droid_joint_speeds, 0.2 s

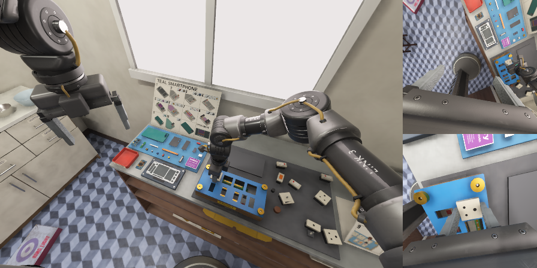R joints 85 0 -121 80 -58 1 -79, 505 -44 870, 0 0 -100, 94 -33 0, 46. L joints 146 39 -115 131 -71 39 -152, 378 259 1267, 0 0 -100, 48 -88 0, 110. Torso joints 838. Base. Camera 127 5 1534, 69 4 -72, 6 -100 0

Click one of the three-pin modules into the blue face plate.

[0.06, 0.03, 0.04, 0.12, -0.04, -0.02, 0.07, 0.66, 0.03, 0.01, 0.02, 0.05, 0.01, 0.01, 0.05, 0.00, 0.001, 0.000, 0.000, 0.00]
